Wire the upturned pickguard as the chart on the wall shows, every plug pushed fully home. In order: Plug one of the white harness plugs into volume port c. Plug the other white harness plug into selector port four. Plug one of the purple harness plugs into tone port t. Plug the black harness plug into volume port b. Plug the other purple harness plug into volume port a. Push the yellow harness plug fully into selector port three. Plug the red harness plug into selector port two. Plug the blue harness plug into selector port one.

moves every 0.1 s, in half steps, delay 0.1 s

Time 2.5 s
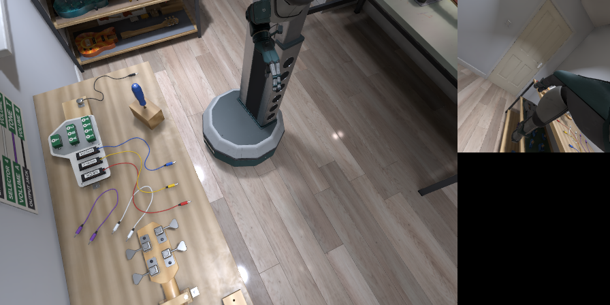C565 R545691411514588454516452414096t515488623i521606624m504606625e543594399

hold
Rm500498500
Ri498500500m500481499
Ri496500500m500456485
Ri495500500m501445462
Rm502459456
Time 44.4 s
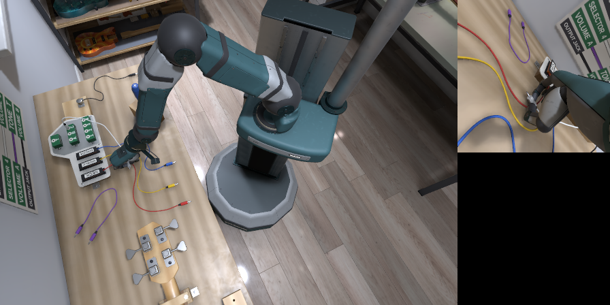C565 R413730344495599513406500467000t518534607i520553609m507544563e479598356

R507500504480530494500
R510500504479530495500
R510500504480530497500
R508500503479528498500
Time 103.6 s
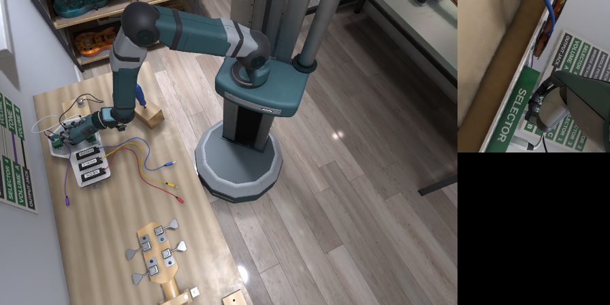C565 R358713368411531534461487409000t516536606i519555609m506545562e449616388

R500518500
R500520500
R500522500
R500522500t504519488i504482486
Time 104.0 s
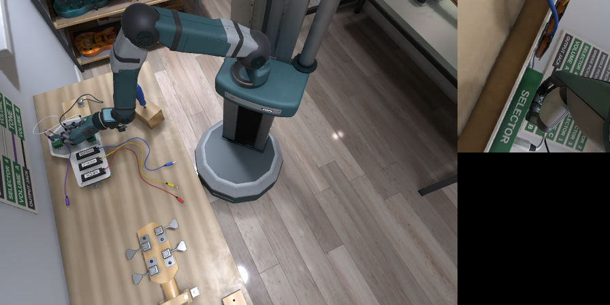C565 R358714368411531533461486409000t516536606i519555609m506545562e449617388

R501522501
R501518501
R501518501
R501518501
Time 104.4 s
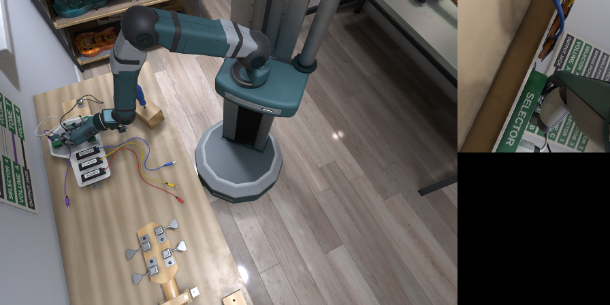C565 R358715368411531533461486409000t514536606i519555609m506545562e449618388

hold
hold
R501508501t505514493i503486491
R501502501t502504498i501495498
Rt500499500i500501500
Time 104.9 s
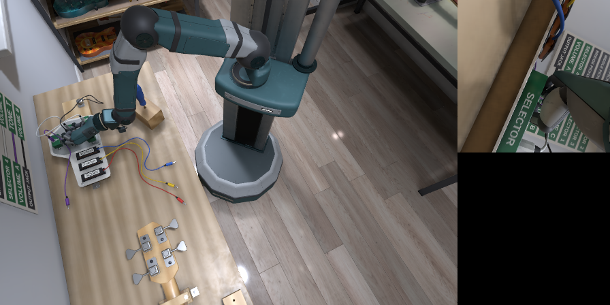C565 R358715368411531534461487409000t514536606i519555609m506545562e449618388

R501502501t500496500i500503500
R499502501500500500500t500494500i500506499m500500501
Rt501491501i499510499m500499505
R500500500t503496500i499509498m500499506
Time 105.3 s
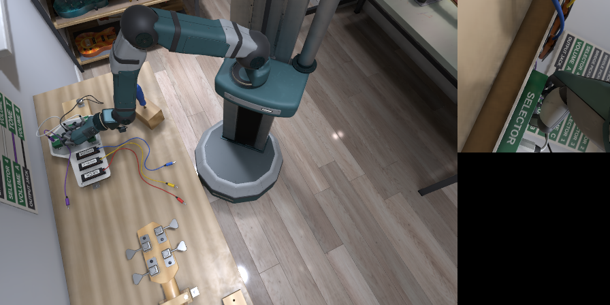C565 R358715369411532534461487409008t514530606i518562608m506545564e449618388

R501500499i499503499m500500506
R510496493500498500500t502501500m500500506
R520490486500496500500m500500505
R532484478500494500500m500499504
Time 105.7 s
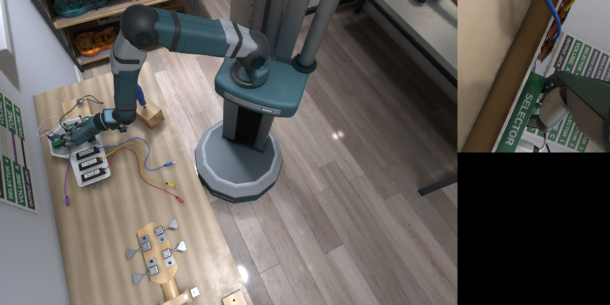C565 R360714367411531533462487408010t517529606i517565607m506544572e450616388

R537480473500494500500
R535474470493494496500
R525468468485496490500m500500501
R515470469479500484500
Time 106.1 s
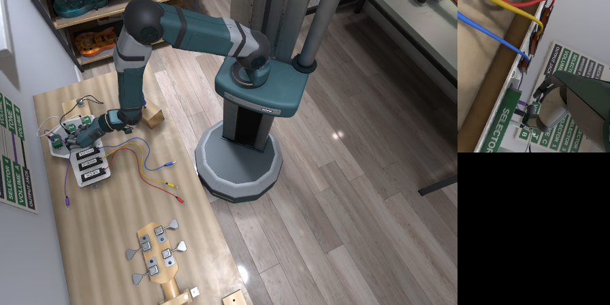C565 R367709361411536527465483408010t517529606i517565607m506543574e455609386

R506476469475502480500i500499500
R502482470472504480500
R501488469471504478500
R501490466472506477500
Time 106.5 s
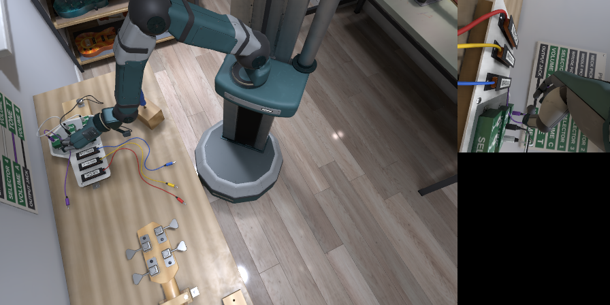C565 R368706354419555520459471414009t517529606i518565607m506543574e459604385

R499492465472506477500
R499494465472506477500
R499498465474508478500
R497498465474508478500
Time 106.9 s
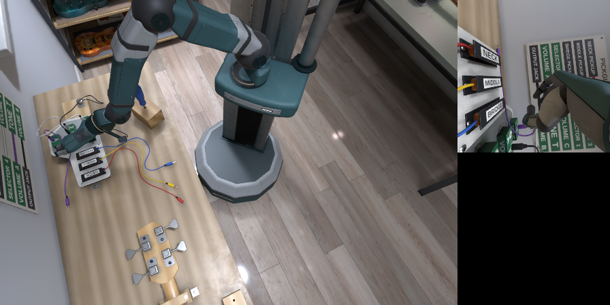C565 R368705346431571511449462423009t517529606i518565607m506543574e461602384

R497500465474508478500
R497504465472510477500
R497506465474510475500
R498506463475510477500
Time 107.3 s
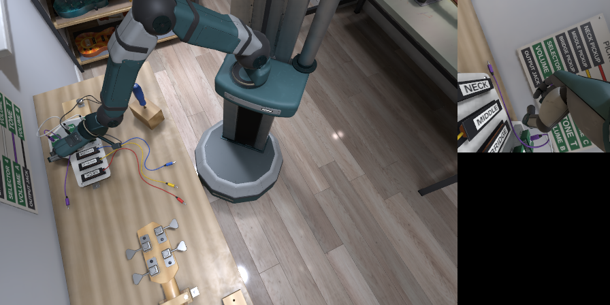C565 R368706338445583500436458436009t517529606i518565607m506543574e461602382

R498508463475512477500
R497510465475512477500
R495512466476514478500
R495514466476514478500
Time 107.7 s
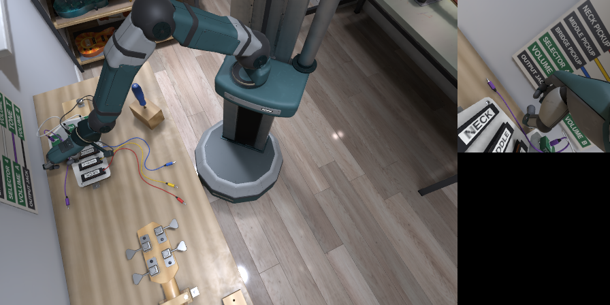C565 R368709330460591489423460450009t517529606i518565607m506543574e460605379

R497514465478514477500
R498514466478516477500
R497518467478516477500
R495520469478516477500
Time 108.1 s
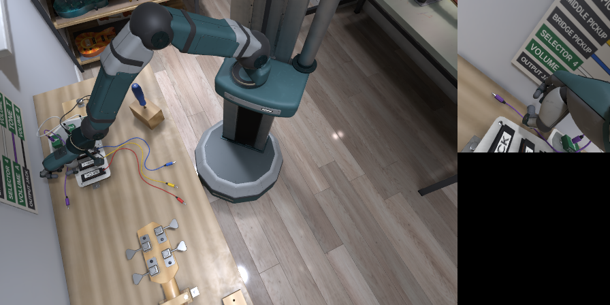C565 R367712322475594477412468466009t517529606i518565607m506543574e459609376

R495522469478518477500
R497522467479518478500
R498524469479518478500
R495524472479520478500
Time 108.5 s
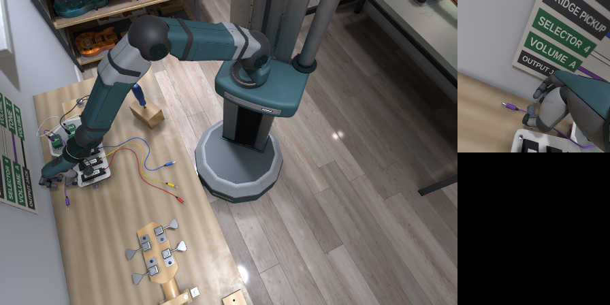C565 R367718315487593464403480483009t517529606i518565607m506543574e457615373

R495526474481520477500
R496528479483520480500
R498526480485518481500
R499524484488514487500
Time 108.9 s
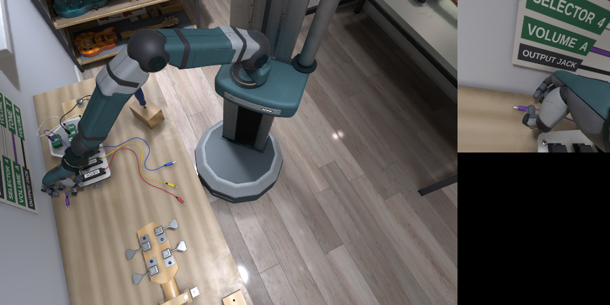C565 R367723309496588454400495500009t517529606i518565607m506543574e455622370

R499526490492510491500
R499518496494506494500
hold
hold
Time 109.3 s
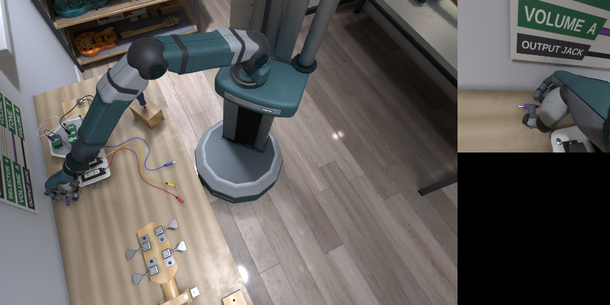C565 R367727308497587450400500505009t517529606i518565607m506543574e454625369

Rt500496500i500503500
R500504500
R500508497t500497500
R500510497
R501510499
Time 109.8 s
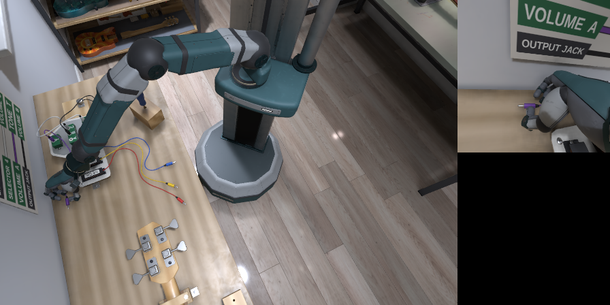C565 R367728307497587450400500505014t517526606i518567607m506543574e453626369

R500510500
R500510500
R500510500
R500510500
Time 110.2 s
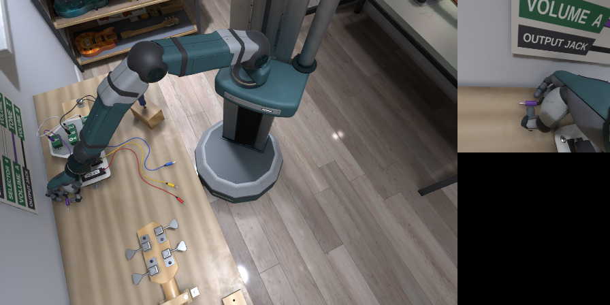C565 R367730307498587450400500505014t517526606i518567607m506543574e453628369

R500510500
R500510500
R500512500
R500500500
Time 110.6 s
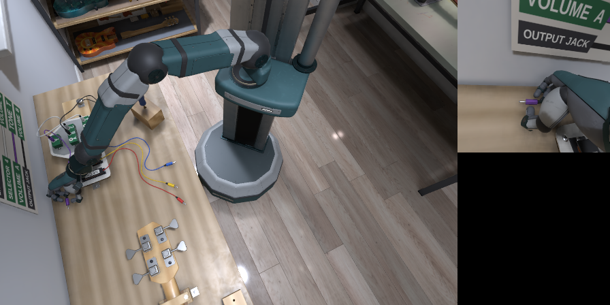C565 R367731307497586450400500505014t518526606i518567607m506543574e453628369

Rt499500501i499501501
hold
hold
hold
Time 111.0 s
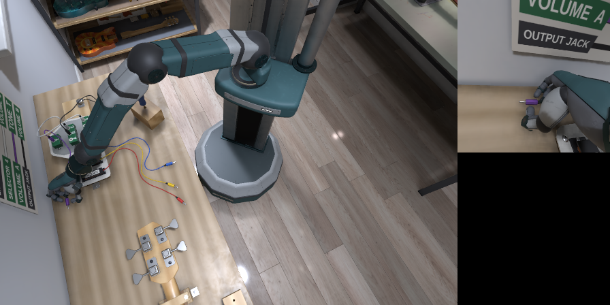C565 R367731307497587450400500505014t517526606i517568608m506543574e453628369

hold
Rt500505500i500495500
hold
Ri501495500
Ri501495500
Ri501495500
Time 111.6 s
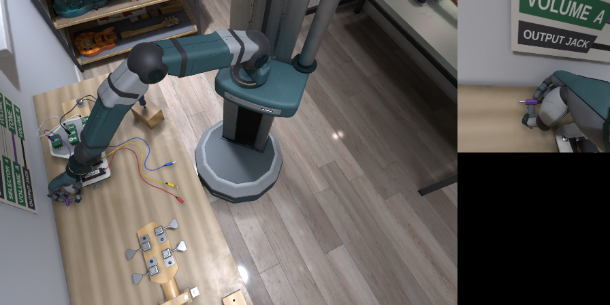C565 R367731307497587450400500505008t518530606i518563608m506543574e453628369

Rt500497500i501495500
Ri500495500
Ri500495500
R500500500i500495500
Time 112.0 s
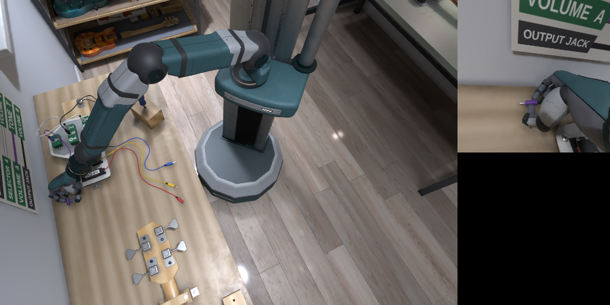C565 R367731307497587450400500505006t518529606i519557608m506543574e453628369

Ri501495499
Ri501495499
R500502500i501495499
Ri499500500
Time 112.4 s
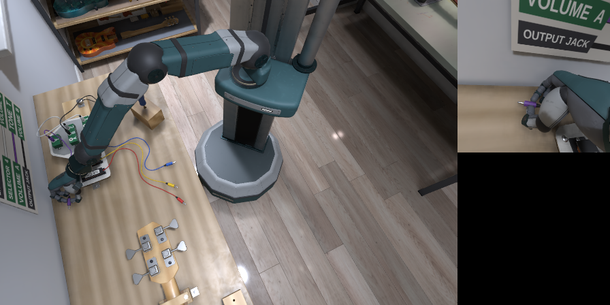C565 R367731307497587450400500505004t518528606i519552608m507543574e453628369

Rt500504499i500498499m500500499
Rt500508498i501496497m500500497
Rt500509497i501493495
Rm500500497
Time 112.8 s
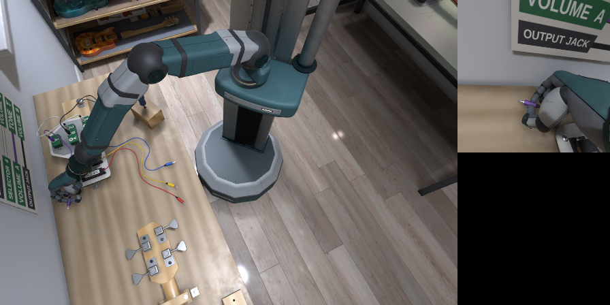C565 R367731307498587450400500505001t519531606i519552608m507543572e453628369

Rt500507496i502490494m500500497
Rt499506496m500500497
R499500499m500500497
hold
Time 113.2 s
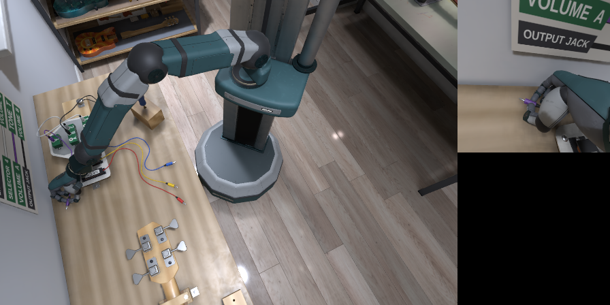C565 R367731307497587450400500505000t519533607i519553608m507543569e453628369

Rm500500497
Rt499503497i502492495m500500497
R499494501t499507495i502487492m500500497
R498482504t499506496i502488493m500501498
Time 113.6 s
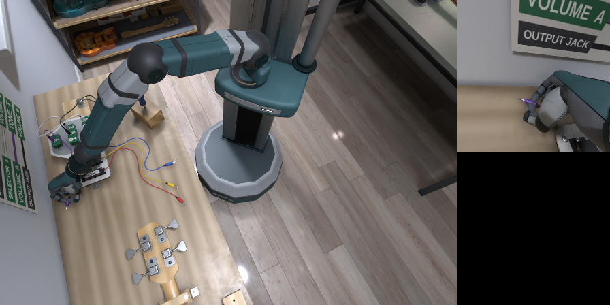C565 R367731307498587450400500505000t519533607i521553609m507544565e453628369

R500472508503498503500m500501498
R500464514506494506500i501488492
R500464520510490510500m500501499
R498464524514484514500
